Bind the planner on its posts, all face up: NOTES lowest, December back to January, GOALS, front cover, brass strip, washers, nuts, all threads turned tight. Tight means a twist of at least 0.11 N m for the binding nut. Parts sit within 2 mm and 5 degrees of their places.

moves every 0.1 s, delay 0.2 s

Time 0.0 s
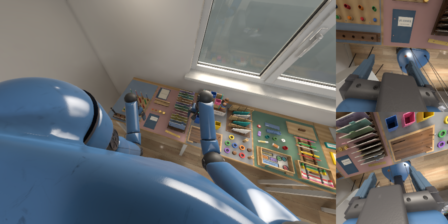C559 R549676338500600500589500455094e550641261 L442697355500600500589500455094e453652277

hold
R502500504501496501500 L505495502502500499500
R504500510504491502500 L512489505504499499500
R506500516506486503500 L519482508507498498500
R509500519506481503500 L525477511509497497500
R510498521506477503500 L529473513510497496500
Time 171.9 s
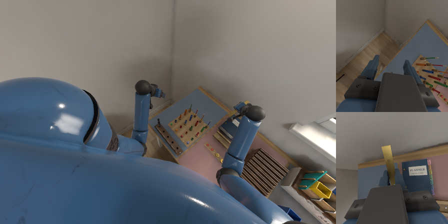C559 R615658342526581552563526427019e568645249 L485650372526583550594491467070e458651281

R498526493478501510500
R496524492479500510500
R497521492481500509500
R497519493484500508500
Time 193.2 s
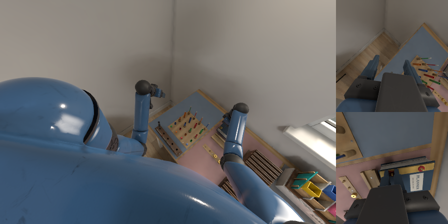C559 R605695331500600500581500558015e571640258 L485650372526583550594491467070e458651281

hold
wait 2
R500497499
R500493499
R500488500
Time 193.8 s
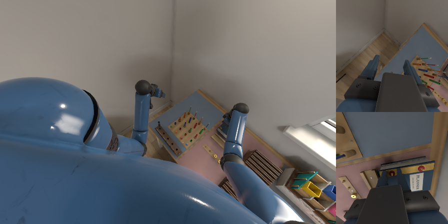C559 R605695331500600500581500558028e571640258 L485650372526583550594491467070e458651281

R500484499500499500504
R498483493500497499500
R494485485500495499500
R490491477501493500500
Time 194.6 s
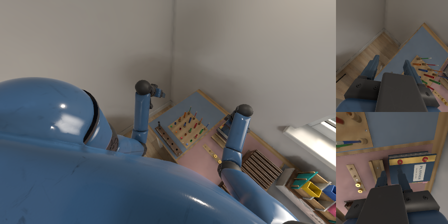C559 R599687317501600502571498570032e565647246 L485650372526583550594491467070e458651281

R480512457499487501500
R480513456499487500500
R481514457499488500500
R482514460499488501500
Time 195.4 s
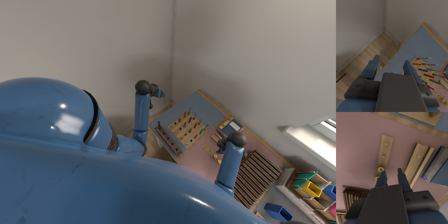C559 R583697284500600501543499590032e548653210 L485650372526583550594491467070e458651281

R498508496
hold
R500502500
hold
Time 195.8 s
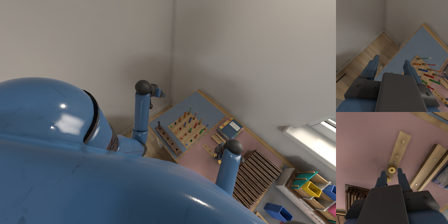C559 R580701279500600500539500592032e547652207 L485650372526583550594491467070e458651281

hold
hold
R500503499
R500508499
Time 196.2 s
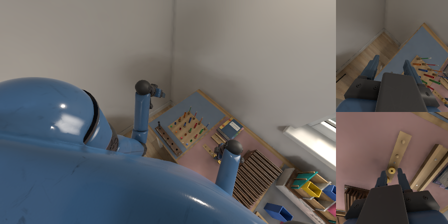C559 R580701279500600500539500592032e547652207 L485650372526583550594491467070e458651281

R500512499
R500513500
R500509500
R500504500500500500479
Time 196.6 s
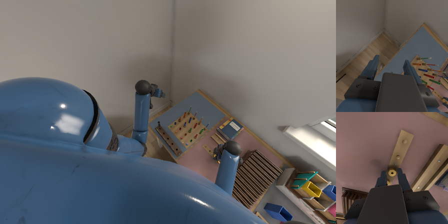C559 R580706279500600500539500592032e547652206 L485650372526583550594491467070e458651281

hold
hold
R500500500
hold
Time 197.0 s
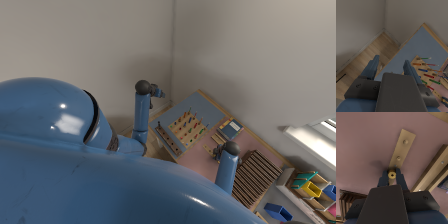C559 R580707279500600500539500592020e547652206 L485650372526583550594491467070e458651281

R500497499
R500493499
R500488500
R500484502
R505482510500497500500
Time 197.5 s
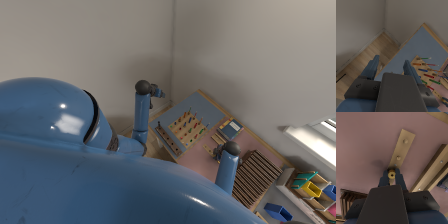C559 R580705278500600500539500592020e546652206 L485650372526583550594491467070e458651281

R512483520500495500500
R518484530500492500500
R521485536500490500500
R524485541499489500500
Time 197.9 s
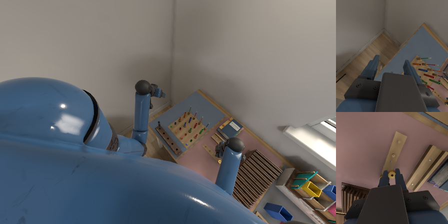C559 R585697287500600500532500595020e551653216 L485650372526583550594491467070e458651281

R526485544499488500500
R527486546500486500500
R528487547500485500500
R529488547500485500500
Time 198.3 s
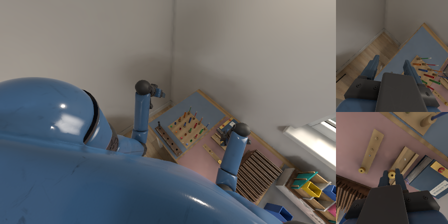C559 R595692303500600499516501599020e561650236 L485650372525583550594491467070e458651281

R528490547500486500500
R527492545500486500500
R526494542500487500500
R524496537501488500500
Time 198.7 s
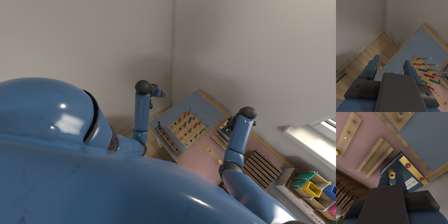C559 R608687323499600498494502600020e573640257 L485650372525583550594491467070e458651281

R521498533502489500500
R516502526502491499500
R511506519502493499500
R506509511
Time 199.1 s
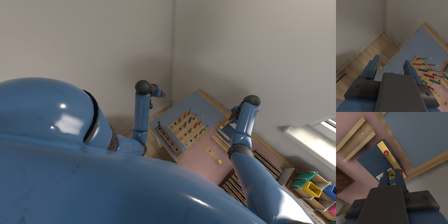C559 R618686339499600498476501597020e581628270 L485650372525583550594491467070e458651281

R502509503501499500500
R500507500
R500504499
R499502499
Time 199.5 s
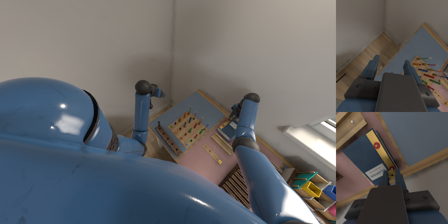C559 R621690343500600500471500596020e582625273 L485650372526583550594491467070e458651281

R499502500
hold
hold
hold
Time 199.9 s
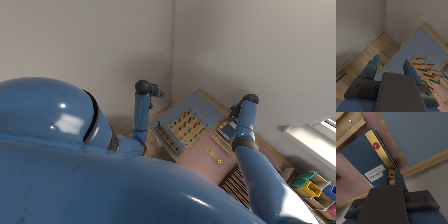C559 R621691343500600500471500596020e582625273 L485650372526583550594491467070e458651281

R500501500
R500503500
R500505500
R500506500
R500505500
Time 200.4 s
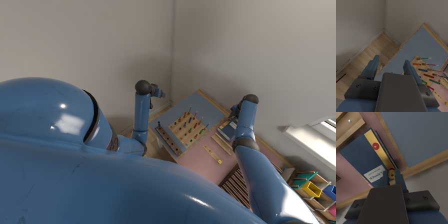C559 R621692343500600500471500596020e583625273 L485650372526583550594491467070e458651281

R500504500500504500500
R500502500500524500500
R500502500500545500500
R500502500500556500500
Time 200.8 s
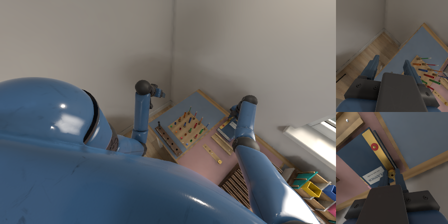C559 R621694343500600500478500598020e583625274 L485650372526583550594491467070e458651281

R500502500500558500500
R500502501500558500500
R500502501500558500500
R500502501500558500500
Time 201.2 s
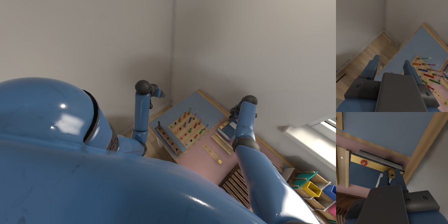C559 R621694343500600500565500576020e583625274 L485650372526583550594491467070e458651281

R501502501500558500500
R501502501500557500500
R501502501500558500500
R501502501501558500500
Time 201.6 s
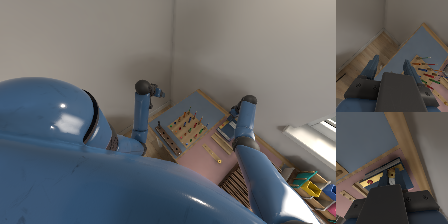C559 R621694343500600500599500510020e583625274 L485650372526583550594491467070e458651281

R501502501501558500500
R501502501500558500500
R501502501500558500500
R502502501500558500500
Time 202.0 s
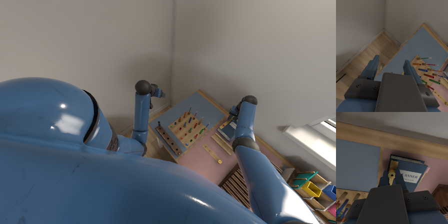C559 R621694343500600500572500431020e583625274 L485650372526583550594491467070e458651281

R502502501500558500500
R502502501500558500500
R502502501500558500500
R502502500500558500500
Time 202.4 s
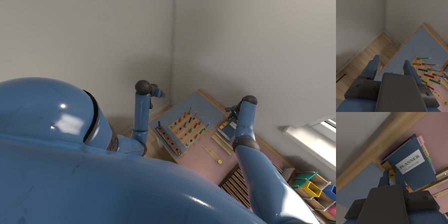C559 R621694343500600500483500402020e583625274 L485650372526583550594491467070e458651281

R502502500500558500500
R502502500500558500500
R502502500500558500500
R501502500500558500500
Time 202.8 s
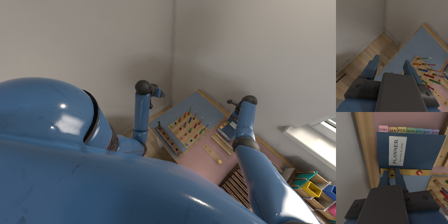C559 R621694343500600500419500441020e583625274 L485650372526583550594491467070e458651281

R501502500500554500500
R501502499500534500500
hold
hold
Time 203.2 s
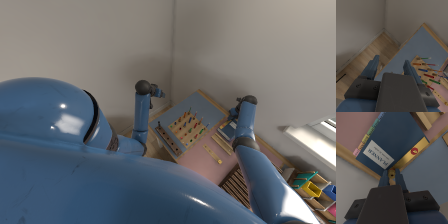C559 R621694343500600500401500516020e583625273 L485650372526583550594491467070e458651281

hold
R501502499499501500510
hold
R501502500500500500500
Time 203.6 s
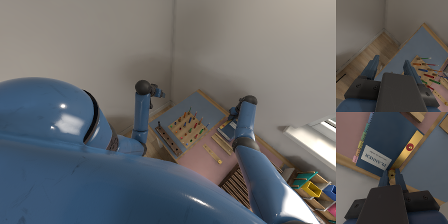C559 R621694343500600500402500521020e583625274 L485650372526583550594491467070e458651281

hold
hold
hold
R499499499500488500500
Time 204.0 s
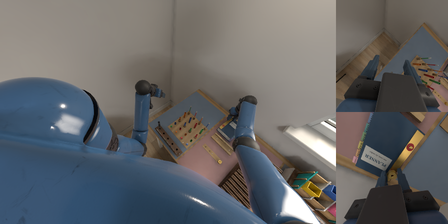C559 R621694343500600500402500521030e583625274 L485650372525583550594491467070e458651281

R499499499500466500500
R500500500500450500500
R500499500500445500500
R500499500500445500500
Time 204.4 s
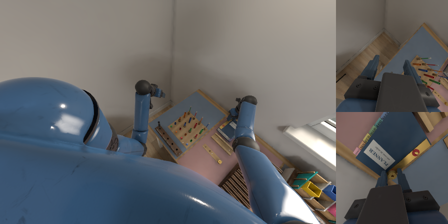C559 R621694343500600500406500467030e583625274 L485650372526583550594491467070e458651281

R500500500500445500500
R500500500500445500500
R500499500500445500500
R500499500500445500500
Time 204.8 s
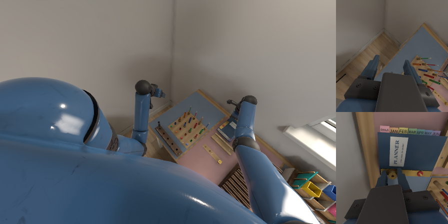C559 R621694343500600500452500412030e583625274 L485650372526583550594491467070e458651281

R500500500500445500500
R500500499500445500500
R500499499500445500500
R500499500500445500500
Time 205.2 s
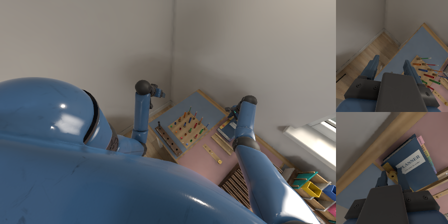C559 R621694343500600500533500406030e583625273 L485650372526583550594491467070e458651281

R500500500500445500500
R500500500500445500500
R500499500500446500500
R500499500500446500500
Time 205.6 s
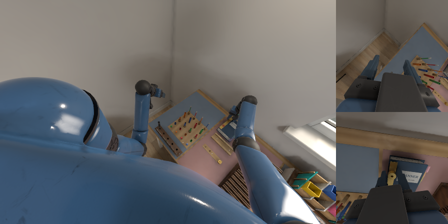C559 R621694343500600500592500461030e583625273 L485650372526583550594491467070e458651281

R500500500500445500500
R499500500500445500500
R499499500500445500500
R500499499500457500481
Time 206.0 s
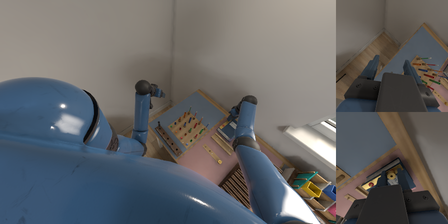C559 R621694343500600500591500542030e583625274 L485650372526583550594491467070e458651281

R500500499500480500500
R500500500
hold
hold
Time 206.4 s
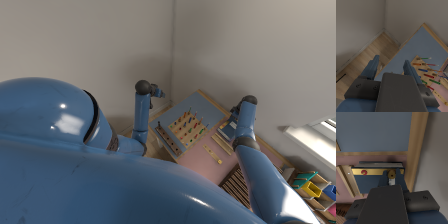C559 R621694343500600500568501573021e583625274 L485650372526583550594491467070e458651281

hold
R501500501501512499500
R501500501501534499500
R501500501500550500500
R501500501500555500500
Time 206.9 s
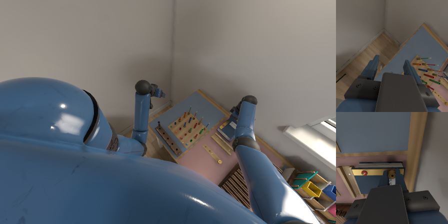C559 R621694343500600500578500563021e583625274 L485650372526583550594491467070e458651281

R501500501500556500500
R501500501500556500500
R501500501500556500500
R501500501500556500500
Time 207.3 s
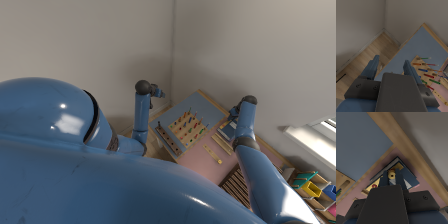C559 R621694343500600500597500476021e583625274 L485650372526583550594491467070e458651281

R501500501500556500500
R501500501500555500500
R501500501500555500500
R501500500500556500500
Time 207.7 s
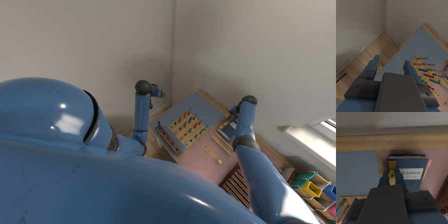C559 R621694343500600500547500412021e583625274 L485650372526583550594491467070e458651281

R501500500500556500500
R501500500500556500500
R501500500500556500500
R501500500500556500500
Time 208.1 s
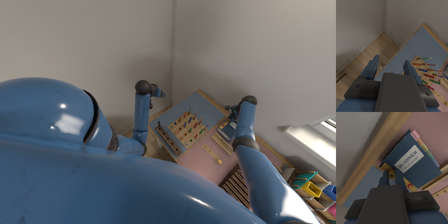C559 R621694343500600500476500403021e583625273 L485650372526583550594491467070e458651281

R501500500500555500500
R501500500500555500500
R501500500500555500500
R501500500500555500500
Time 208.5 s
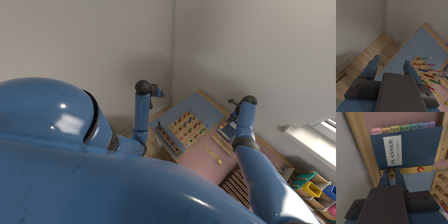C559 R621694343500600500412500453021e583625273 L485650372526583550594491467070e458651281

R501500500500542500500
R501499500500520500500
hold
hold
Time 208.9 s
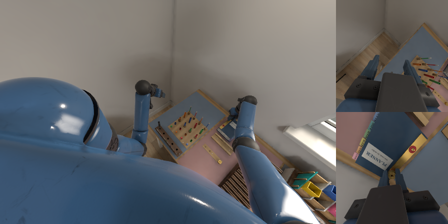C559 R621694343500600500402500519021e583625273 L485650372526583550594491467070e458651281

R500499500500500500510
R500499500500500500509
hold
hold
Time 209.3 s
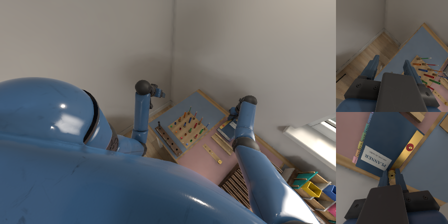C559 R621694343500600500402500521025e583625273 L485650372526583550594491467070e458651281

R500500499500496500500
R500500499500477500500
R500500500500456500500
R500500500500447500500
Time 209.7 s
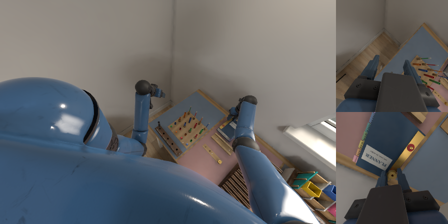C559 R621694343500600500400500506030e583625273 L485650372526583550594491467070e458651281

R500500500500445500500
R500500500500445500500
R500500500500445500500
R500499500500445500500
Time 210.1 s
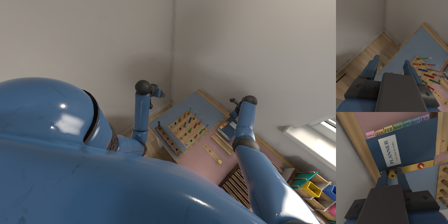C559 R621694343500600500427500431030e583625273 L485650372526583550594491467070e458651281

R500499500500445500500
R500499500500445500500
R500500499500445500500
R500500499500445500500
